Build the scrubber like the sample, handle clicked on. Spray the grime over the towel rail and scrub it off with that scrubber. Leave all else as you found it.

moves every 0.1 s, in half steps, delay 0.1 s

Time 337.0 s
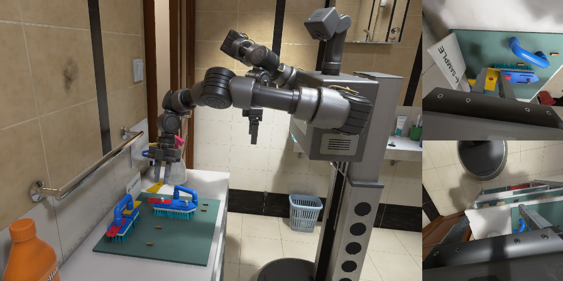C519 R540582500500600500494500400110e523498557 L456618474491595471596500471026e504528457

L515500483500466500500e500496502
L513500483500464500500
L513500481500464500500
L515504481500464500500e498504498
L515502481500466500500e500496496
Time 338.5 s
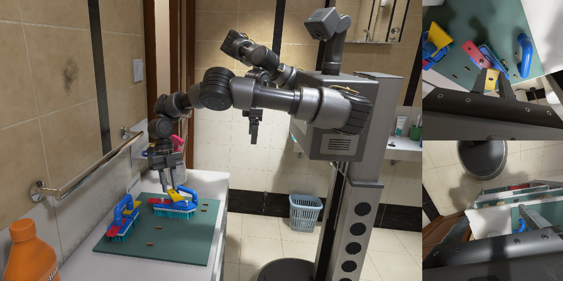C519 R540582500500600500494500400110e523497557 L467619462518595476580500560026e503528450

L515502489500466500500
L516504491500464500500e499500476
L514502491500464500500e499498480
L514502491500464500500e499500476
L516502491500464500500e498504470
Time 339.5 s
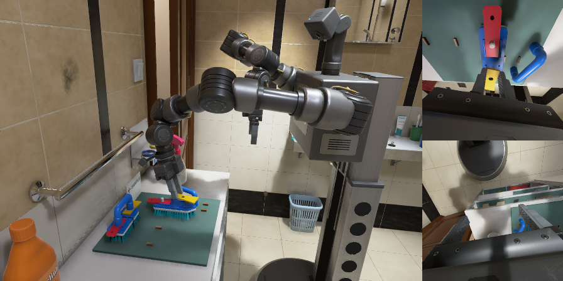C519 R540582500500600500494500400110e523497557 L474621457529595490533500594026e503528437

L510502495500476500500
L506502498500484498500
hold
hold
hold
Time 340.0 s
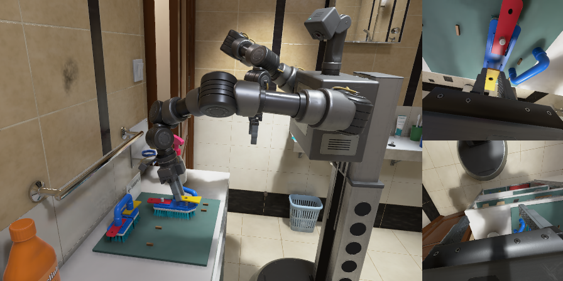C519 R540582500500600500494500400110e523497557 L476622456531595495516500599026e503529431

L502498500
hold
hold
hold
hold
L502504502500500502500
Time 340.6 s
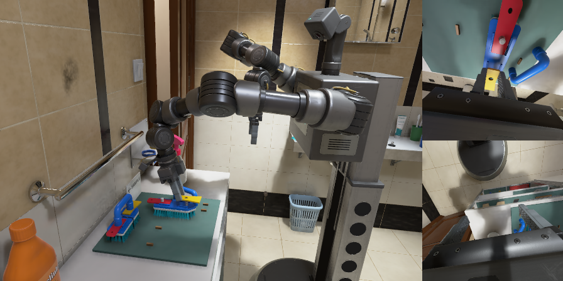C519 R540582500500600500494500400110e523497557 L476622456531595495516500599026e503529431

L504506502
L504510500
L502510500
L500510500
L500510502
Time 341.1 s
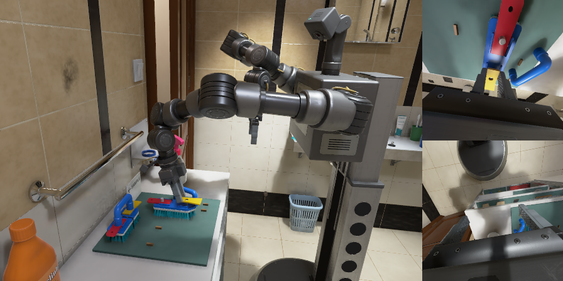C519 R540582500500600500494500400110e523497557 L476624456530595495516500599026e503530430

L502510500
L502510500
L500510500
L500510500
hold
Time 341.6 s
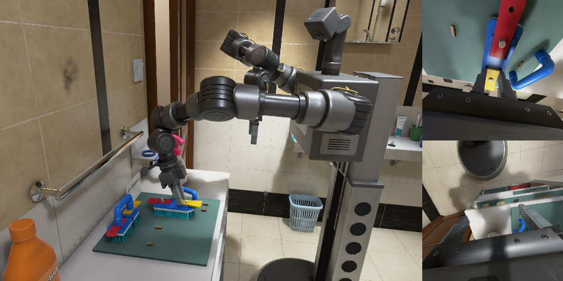C519 R540582500500600500494500400110e523497557 L476626456530595495516500599026e503532431

hold
hold
L500502500500500500514
hold
hold
hold
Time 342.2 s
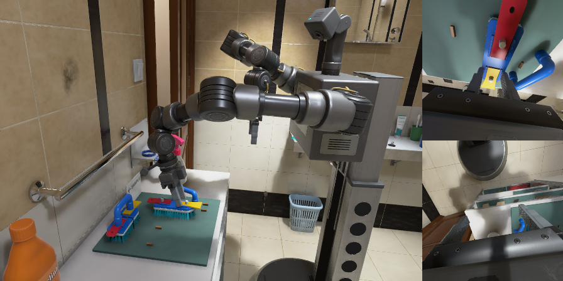C519 R540582500500600500494500400110e523497557 L476627456530595495516500599040e503533431

hold
hold
R498502504500510494490e501494512 L496482502
R492506508499522486500e497496526 L490468505500500500503
R487512515495534480500e486516543 L490464507500502502500
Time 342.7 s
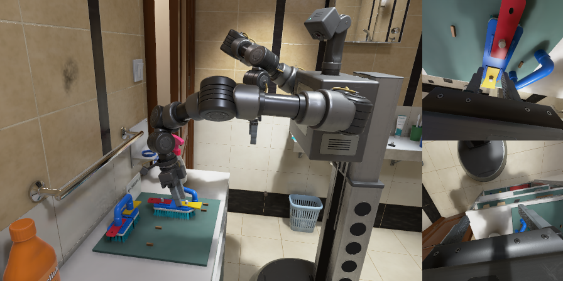C519 R539582500504600500487500401100e523497559 L475624457530595495516500599040e503531431

R483514517493542474500e475538557 L497472510500504504500
R481516517491548472500 L499474520502510508500
R479514515488548471500 L501476528503516512500
R479514513487548473500 L506482534505520516500
R477512513485550473500 L508488538505522518500
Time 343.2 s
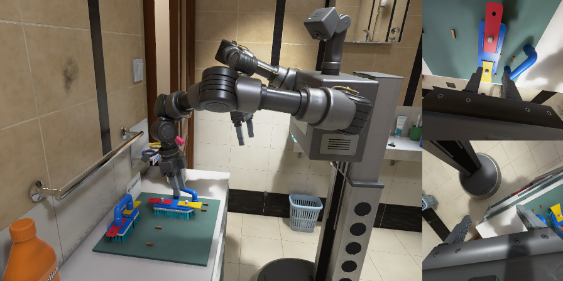C519 R534586504525596485449500414100e516509577 L475617462521598494526500597043e504525430

R471514516481550475500 L508494544507524518500e506478492
R461516518479550477500 L508500548507526518500
R457516518477550479500 L509506550509526518500
R455514516475550481500 L510512546509524518500
R453514514473550485500 L508514534507518514500
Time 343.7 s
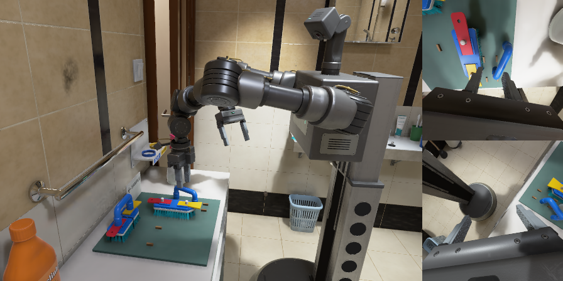C519 R526589508531586458419500441100e515524596 L477618473506600497545500589043e505522429

R451514515473550487500 L505512524507512510500
R449512517471548489500 L503506514504508504500
R447510517470548492500
R445512515470550494500
R445510515470550496500
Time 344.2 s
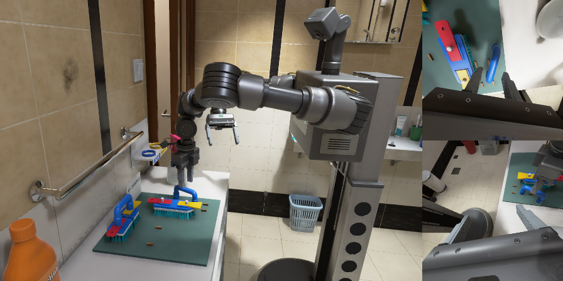C519 R511593512511567426401500485100e525547622 L478620477500600500552499585043e505523428

R443510517468550500500
R443508519468550502500 L500502498
R441510521468550506500e552566543
R437508521468550508500
R431510526470550510500
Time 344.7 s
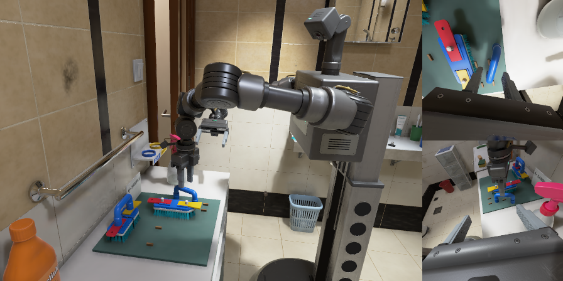C519 R496595517474544414404500529100e538564635 L478620477500600501552499585043e505523428

R425510528471550512500
R422512532473550515500
R422512532473550517500
R424510532475548521500
R431510530479546521500
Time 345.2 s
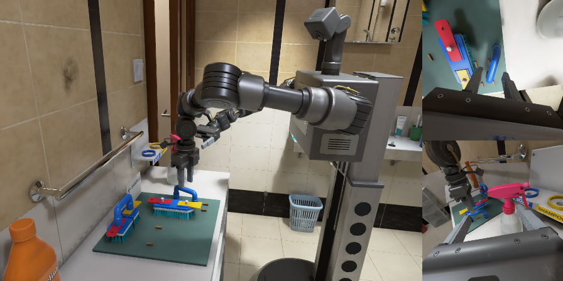C519 R477598526435519426425500566100e549584635 L478620477500600500552499585043e505523428

R443506525485538517500
R461504518489528513500
R478500507494514508500
hold
hold
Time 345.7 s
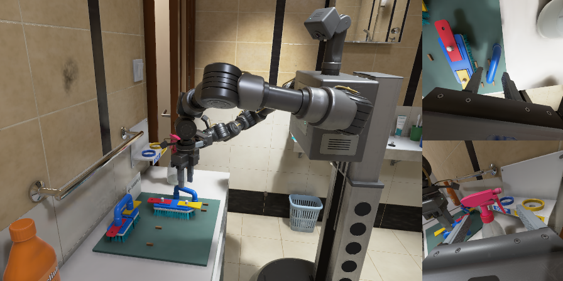C519 R468599530420507440440500580100e552595629 L478620477500600501552499585043e505523428

hold
R500500500
hold
R492500492 L500506500
R477500479 L500520500500504502500
R464500468 L500532500
R460502466 L500536498
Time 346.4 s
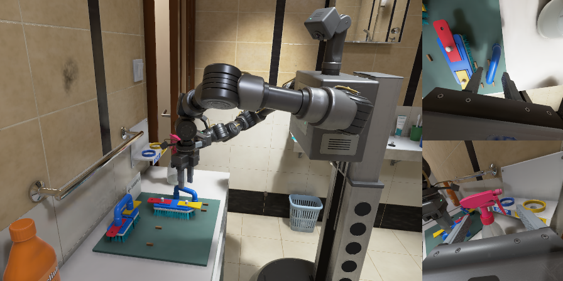C519 R465599527420506440440500580100e549596625 L478622477500600500554500584043e504526428

R462502470e468496468 L500534498
R467502474 L500530500
R475500479 L502522502
L500510500
hold
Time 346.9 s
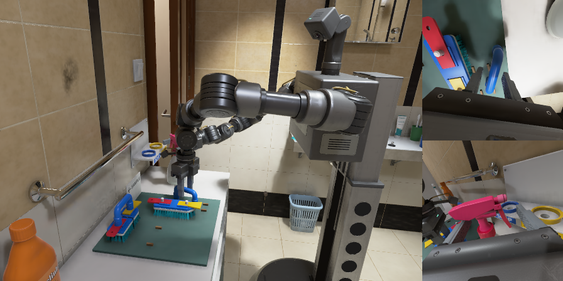C519 R457600521420506440440500580100e543595619 L478629477500600501554500584043e504530429

hold
R500500500500500500460 L502500500500500500460
R500500500500500500460 L500500500500502500460
R500500500500500500460 L500500500500500500460
R500498500500500500460 L500500500500500500470
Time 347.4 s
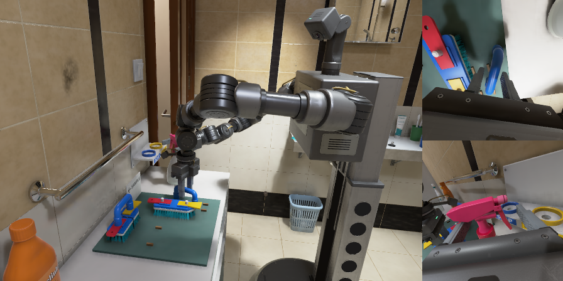C519 R456600520420506440440500580087e543595618 L478630477500600501554500584023e504530429

R500498500500500500472
hold
hold
hold
hold
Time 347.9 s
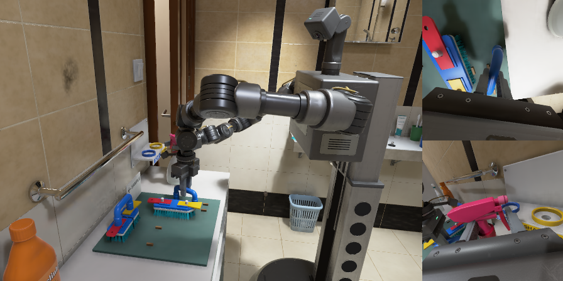C519 R456600521420506440440500580054e543595618 L478630477500600501554500584017e504530429

hold
L499480510500496500500
L497462518500492498500
R502500500 L495456518500488498500e503468516
L494460506500482500500
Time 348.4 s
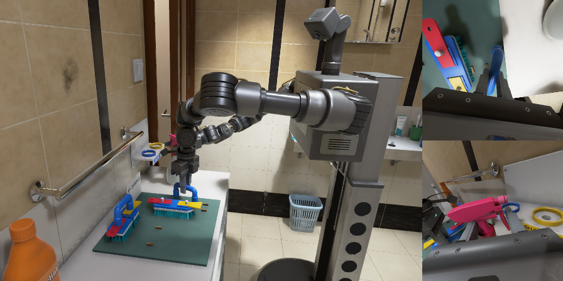C519 R456600520420506440440500580054e543595618 L478625479500600501551499586017e504527431

L490460470500474500500
L485456433500468500500
L479460409500466500500
L477464407500466500500
L478482427500472500500
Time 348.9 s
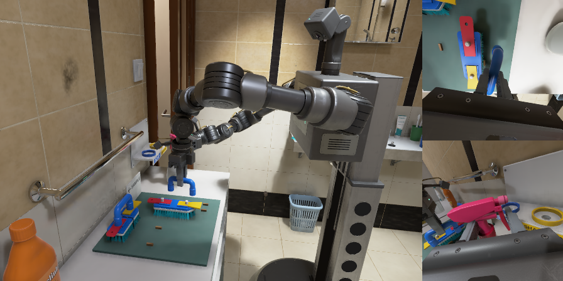C519 R456600520420506440440500580053e543595618 L474615466500600501528499596017e507521418

L477496451500480500500
L485504475500488500500
L491502488e502494498
Le500494502
hold
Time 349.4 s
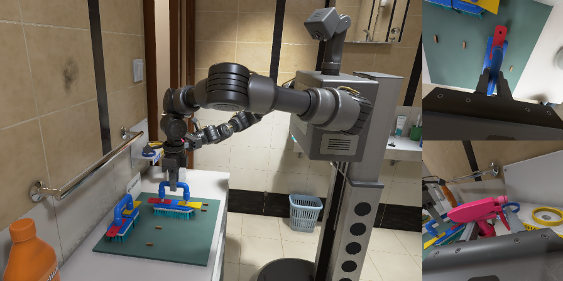C519 R456600520420506440440500580054e543595618 L470614457500600501516499599017e508522414

hold
hold
hold
L502504502
L502508504
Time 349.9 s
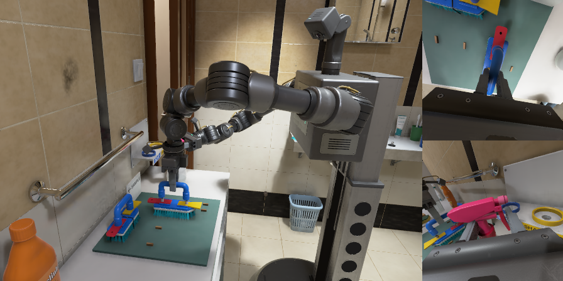C519 R456600520420506440440500580054e543595618 L470614457500600501516499599017e508521414

L502510504
L500510502
L500512500
L500512500
L500512500
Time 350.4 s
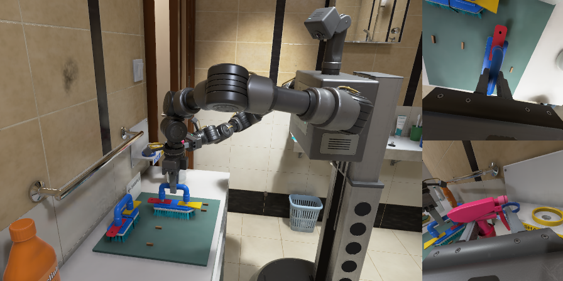C519 R456600520420506440440500580054e543595618 L470616457500600501516499599017e508523415

L500514502
L500512500
L500510500
L500514500
L500518500
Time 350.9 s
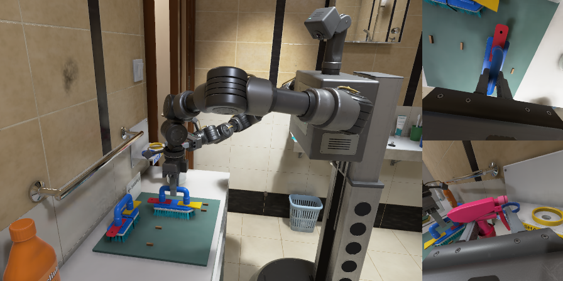C519 R457600521420506440440500580054e543595618 L470619457499600501516499599017e507525415

L500522500
L500526500500500498500
hold
hold
R494484498 L500502498
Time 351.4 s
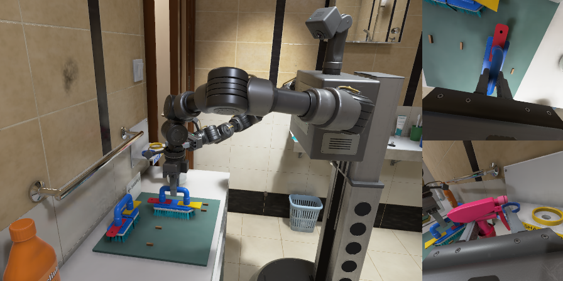C519 R457599521420506440440500580054e543595618 L470619458499600501515500599017e507525415

R496466494500498500500 L500478498502500500500
R499450480500494500500 L501446488508500504500
R506444462500488500500 L505418476517500511500e538452428
R511438437500480500500 L512406457529500519500e564460381
R512436419500474500500 L511406441539502526500e590478347
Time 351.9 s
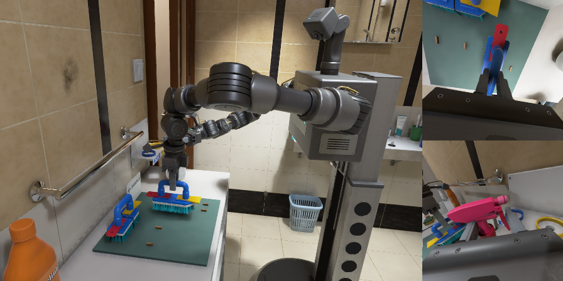C519 R457590516424506435435500576054e537589617 L471608455495600508516493598017e515518401

R509436409500472500500 L500410430540500534500e606496344
R509434405500470500500 L488414423534496540500e611512362
R511432407500468500500 L476414423528492545500e612518382
R513430409500468500500 L468416422524490547500
R513430407500468500500 L462414418515490551500
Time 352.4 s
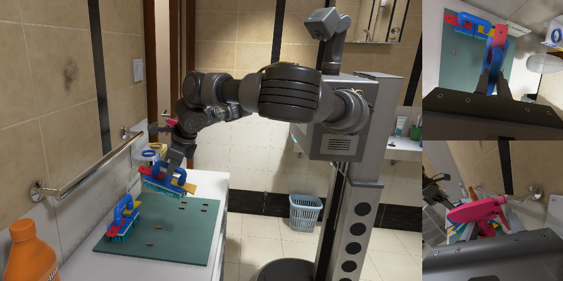C519 R459573492443506418418500557054e524576605 L468585436463585536520469593017e542520367

R513430405500470500500 L458416414507490554500
R513430405500470500500 L454412418503488554500
R513430409500468500500 L452412420501488554500
R513430411500468500500 L450408426497488556500
R511430409500468500500 L448408429493488558500
